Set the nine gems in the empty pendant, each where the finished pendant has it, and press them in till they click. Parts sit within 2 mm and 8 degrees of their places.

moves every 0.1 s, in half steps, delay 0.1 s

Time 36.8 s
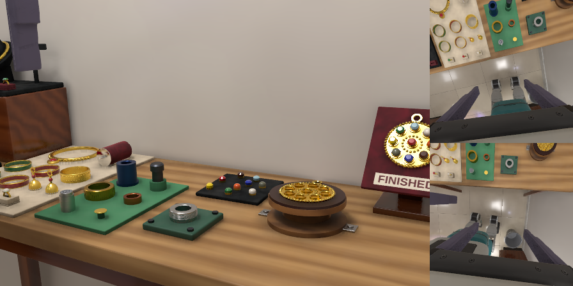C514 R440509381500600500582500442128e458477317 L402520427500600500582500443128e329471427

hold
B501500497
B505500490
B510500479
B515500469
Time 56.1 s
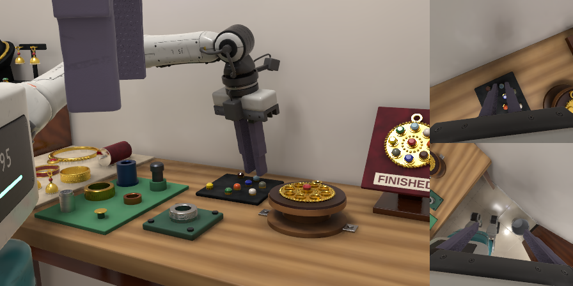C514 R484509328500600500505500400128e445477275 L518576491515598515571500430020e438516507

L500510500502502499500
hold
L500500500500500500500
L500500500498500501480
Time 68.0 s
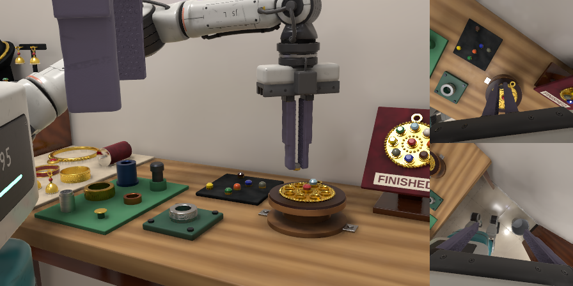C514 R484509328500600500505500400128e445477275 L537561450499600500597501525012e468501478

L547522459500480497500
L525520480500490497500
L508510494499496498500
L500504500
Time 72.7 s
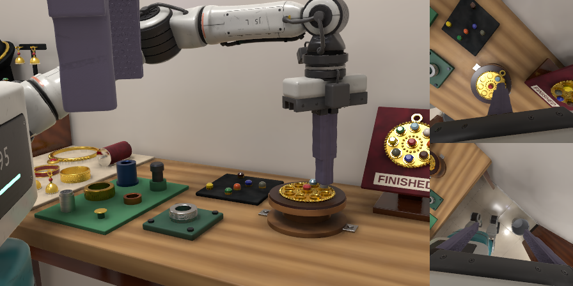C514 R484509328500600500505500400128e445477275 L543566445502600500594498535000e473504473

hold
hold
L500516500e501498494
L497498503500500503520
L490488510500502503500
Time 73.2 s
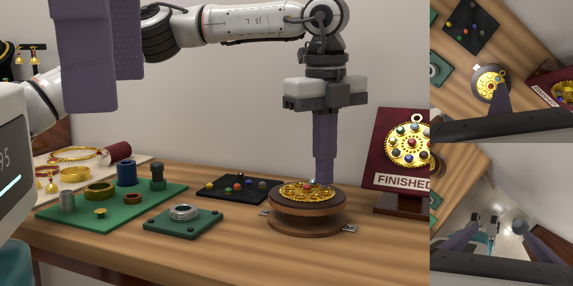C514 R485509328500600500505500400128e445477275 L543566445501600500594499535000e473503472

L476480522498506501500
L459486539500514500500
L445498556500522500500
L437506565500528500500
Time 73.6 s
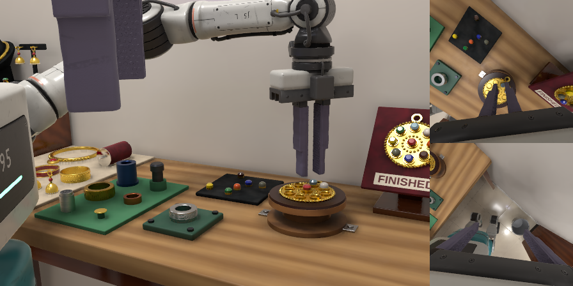C514 R484509328500600500505500400128e445477275 L535563453500600500597500525020e466502482

L432512566500530500500
L431518564501528502500
L434522564500528503500
L437524565500528503500
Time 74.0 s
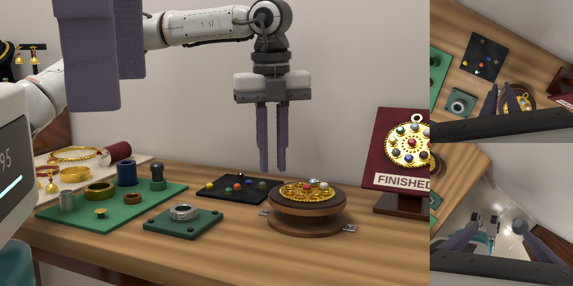C514 R484509328500600500505500400128e445477275 L520567467501600500600499503020e451507497

L437526562501528502500e436528548
L447530551501524502500
L461528537501518502500
L478520521501510502500
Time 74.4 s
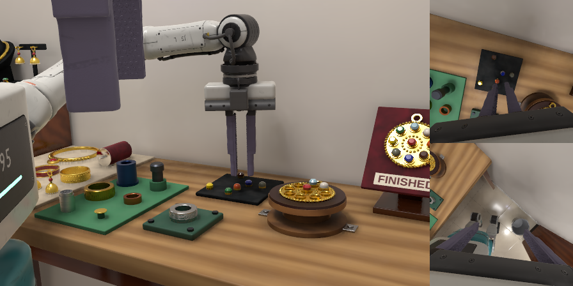C514 R484509328500600500505500400128e445477275 L509573478501600500599499485020e439514506

L492510506500504500500
hold
hold
hold
hold
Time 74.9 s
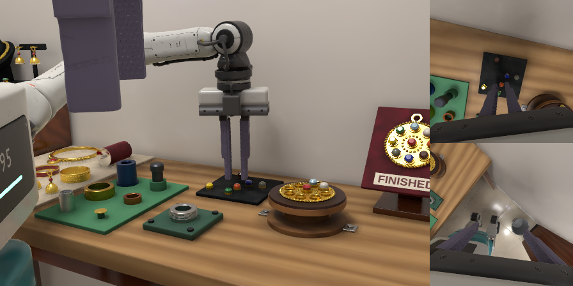C514 R484509328500600500505500400128e445477275 L508574479501600500599499483020e438515507

hold
L501510502
L501520502
L500524500
L500520500
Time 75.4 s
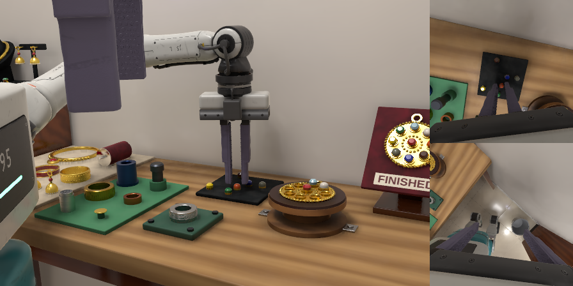C514 R484509328500600500505500400128e445477275 L508577479501600500599499483020e438516507

hold
hold
L502500499500502500480
hold
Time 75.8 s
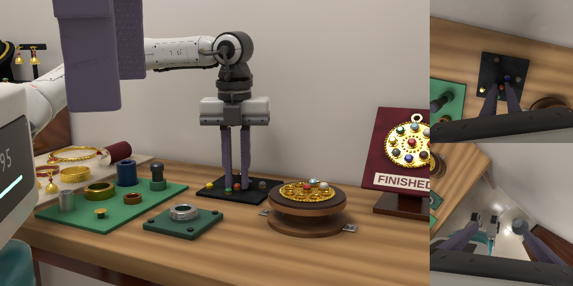C514 R484509328500600500505500400128e445477275 L508579479500600500599500483020e438516507

hold
hold
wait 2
L502484496
L510468490
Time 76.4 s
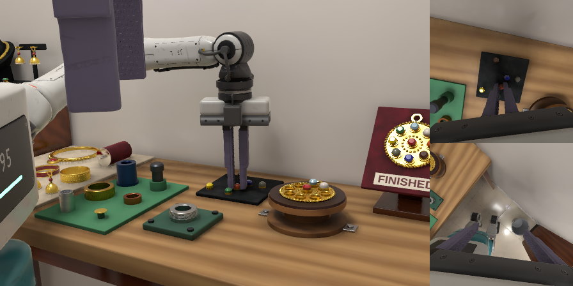C514 R484509328500600500505500400128e445477275 L508578479500600500598500483012e439516507

L524454473500506500500
L539450456501510502500
L548456442501512502500
L553464436500512500500e559460449
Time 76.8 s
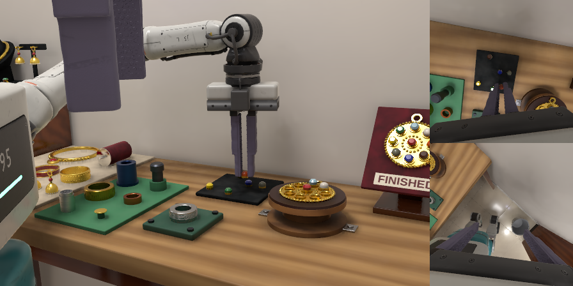C514 R484509328500600500505500400128e445477275 L514569472500600501598500478012e448509500

L556470433499512498500e557464446
L556474433499512498500
L558480432499512498500
L560486431500512500500
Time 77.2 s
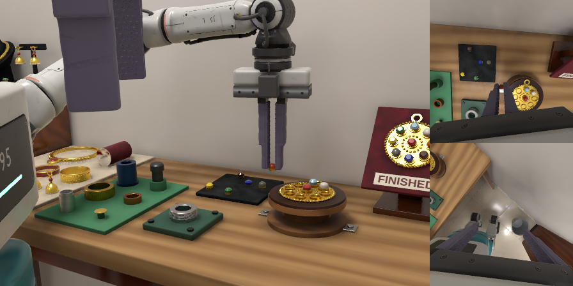C514 R484509328500600500505500400128e445477275 L527562457500600500595501469012e461503487

L560494431500512500500
L556502433499512498500
L547514446500510497500
L534522462500508497500
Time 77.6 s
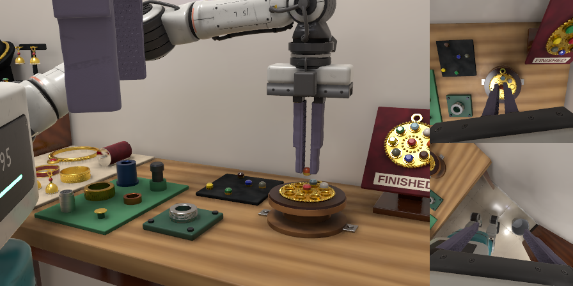C514 R484509328500600500505500400128e445477275 L539561443499600500592501461012e473503473

L518518480
L506510495
hold
L500502500
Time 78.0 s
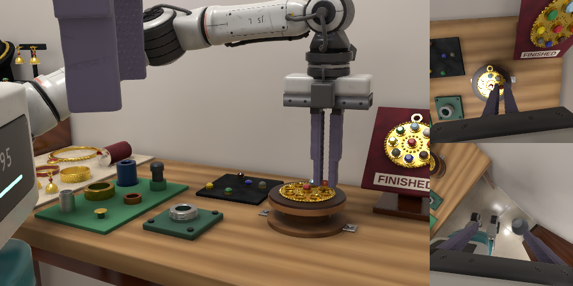C514 R484509328500600500505500400128e445477275 L542565439500600500591500458012e475505471

hold
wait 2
L500504500
L500508500
L500510500
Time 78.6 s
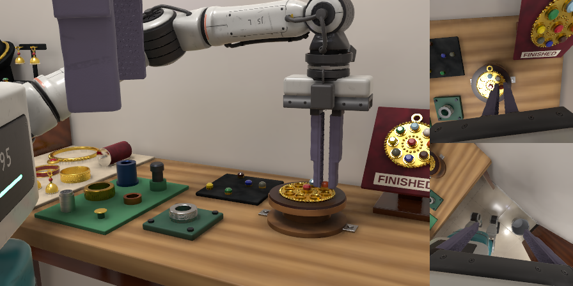C514 R484509328500600500505500400128e445477275 L542565439500600500591500458012e475505471

L500510500
L500508500
L500506500
hold
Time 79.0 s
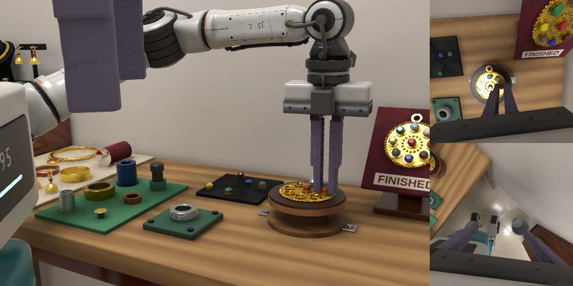C514 R484509328500600500505500400128e445477275 L542567439500600500591500458012e475506472

hold
L500504500500502500510
L500504500500502500506
hold
hold
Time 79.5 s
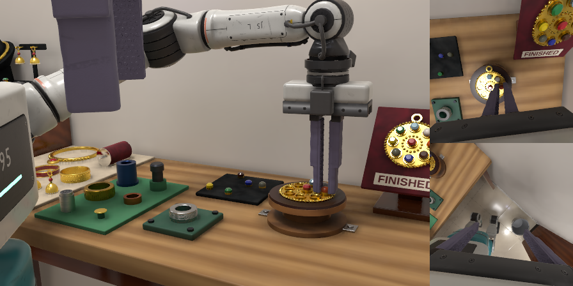C514 R484509328500600500505500400128e445477275 L542567439500600500591500457021e475506472

L500496500
L500486500
L500480500
L500484500
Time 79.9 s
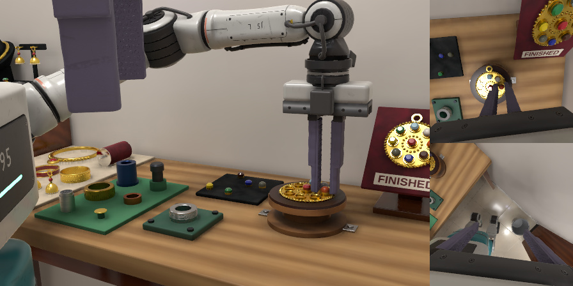C514 R484509328500600500505500400128e445477275 L542566439500600500591500458018e475505471

hold
L500498500
L500500500500500500482
hold
hold
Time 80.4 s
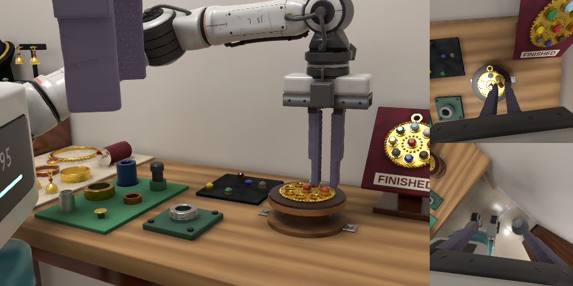C514 R484509328500600500505500400128e445477275 L542564439500600500591500458018e475505471

hold
hold
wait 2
L500506500
L500510500e500498497
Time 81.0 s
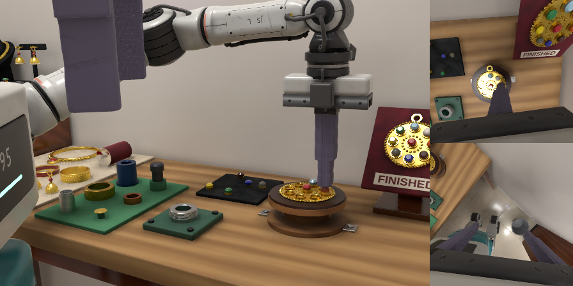C514 R484509328500600500505500400128e445477275 L542564439500600500591500458000e475505471

hold
L500504500
hold
hold
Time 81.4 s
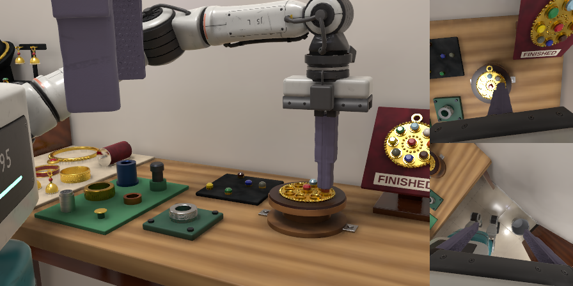C514 R484509328500600500505500400128e445477275 L542565439501600500591500457000e475504471

L500512500
L500522500
L500528500
L500532500500500503500
L500534500
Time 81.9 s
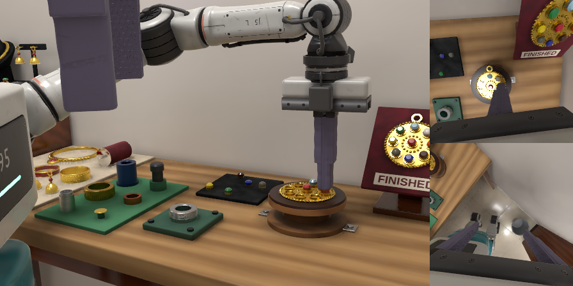C514 R484509328500600500505500400128e445477275 L542566439502600500591499458000e474505472

hold
hold
L500514500
L498498501500500503520
L492484512
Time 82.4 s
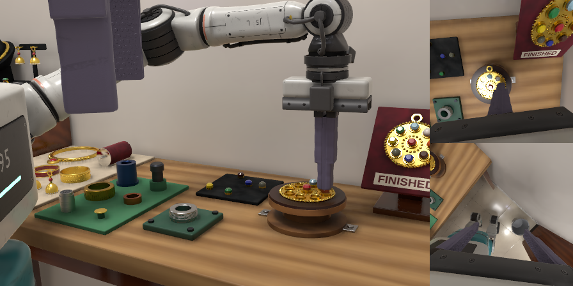C514 R485509328500600500505500400128e445477275 L542566439500600500591500458000e475505471

L483474530502500499500
L470480555504500499500
L461494579506500498500
L454504592507500496500e442494568
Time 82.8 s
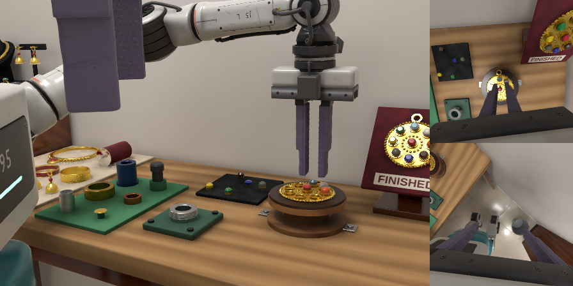C514 R484509328500600500505500400128e445477275 L536562450502600503591500458020e468503480

L449508593510500497500
L451514592510500497500
L451518592510500497500
L451522592510500497500
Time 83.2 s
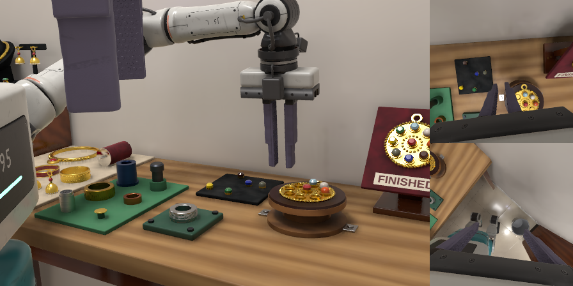C514 R484509328500600500505500400128e445477275 L526565470505599510591500457020e454505494

L451522592510500497500
L453524590509498498500
L453526588509498498500e436532542
L460526574507500496500e443530534
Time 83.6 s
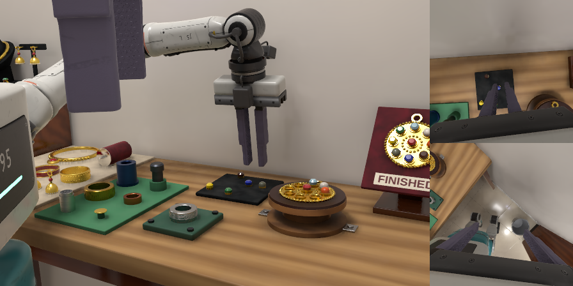C514 R484509328500600500505500400128e445477275 L515570490508598517591500458020e440512505

L469524557506500498500
L483516532504500499500
L495508512503500500500
L500502503
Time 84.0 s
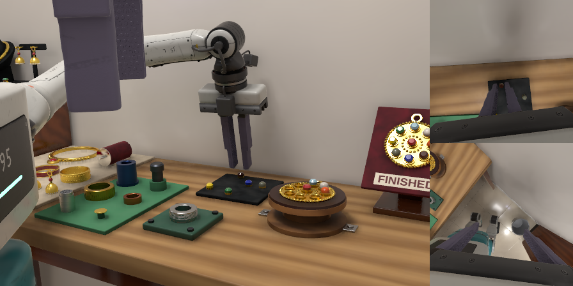C514 R484509328500600500505500400128e445477275 L511574498510598519591500458020e434517509

hold
hold
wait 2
L500510500
L500520500
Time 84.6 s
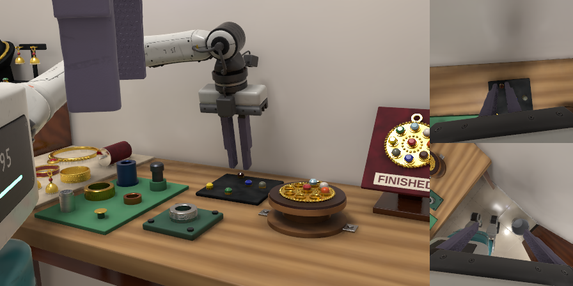C514 R484509328500600500505500400128e445477275 L511574498509598520591500458020e434517509

L500522500
L500518500
L500512500
hold
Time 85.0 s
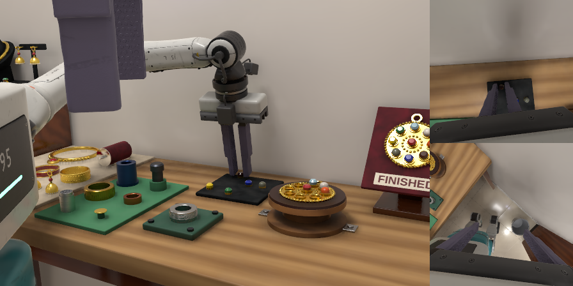C514 R484509328500600500505500400128e445477275 L511578498509598520591500458020e434518509

hold
L499500498500500500480
hold
L500500500
hold
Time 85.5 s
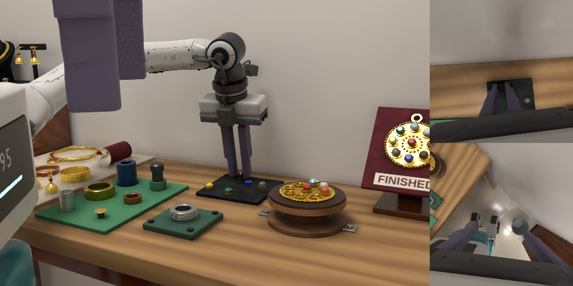C514 R484509328500600500505500400128e445477275 L511578498509598520591500458012e434518509

hold
hold
L503482495
L506464485
L516450463500502500500
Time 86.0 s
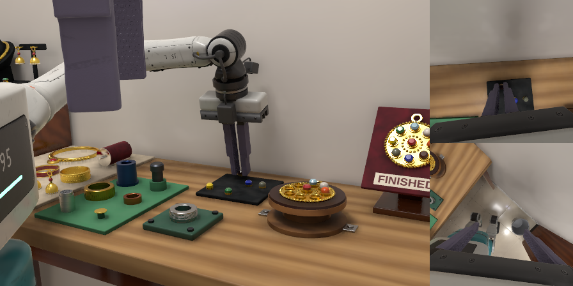C514 R484509328500600500505500400128e445477275 L511575497509598520591500458012e435517508

L526446440500504500500
L532454425
L535462417500504500500
L537470413
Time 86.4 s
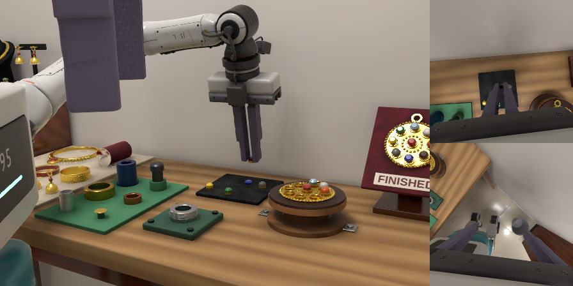C514 R484509328500600500505500400128e445477275 L518565481509598520590500456012e445508501

L537478410500504500500
L540482410
L540486410499504498500e551470443
L537490410499504498500
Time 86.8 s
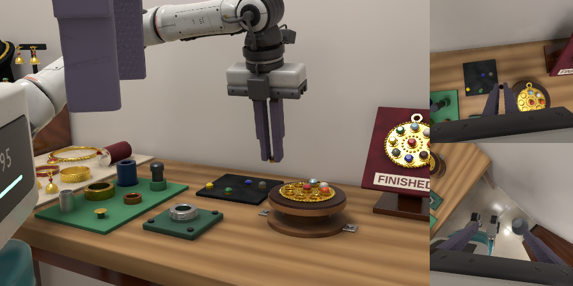C514 R484509328500600500505500400128e445477275 L526560462509598520589501454012e457501489

L539494409499504498500
L539502409
L537510413500504500500
L531518428
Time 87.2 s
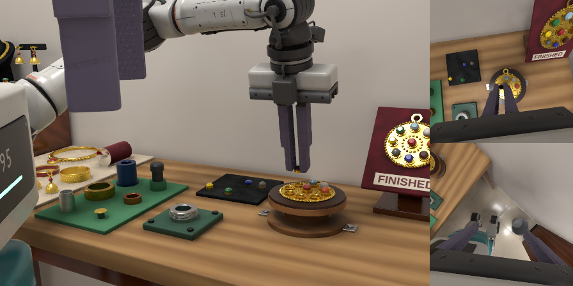C514 R484509328500600500505500400128e445477275 L535560442510598520587501451012e469499475

L522526448499504498500
L513520474
L504510492
hold
